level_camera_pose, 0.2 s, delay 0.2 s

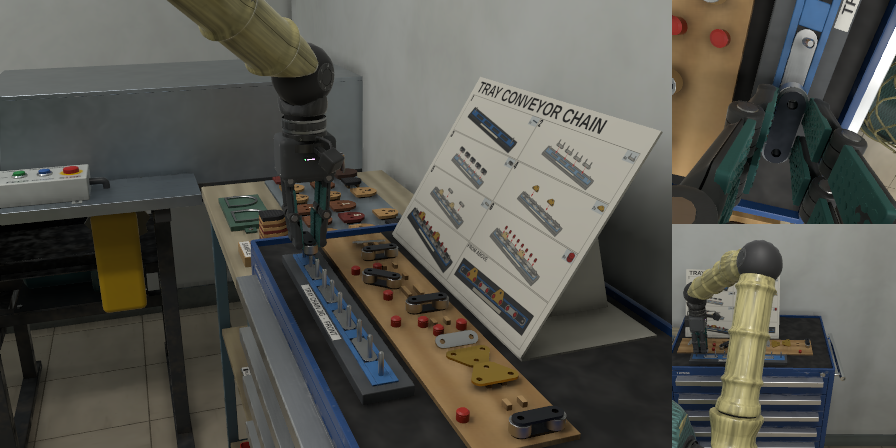R -47 371 961, 0 100 0, -96 0 -29, 22. Camera 1400, 0 35 94, 100 1 0
R488593490500600500404500471022

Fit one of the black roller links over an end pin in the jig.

R488595490500600500404500471000
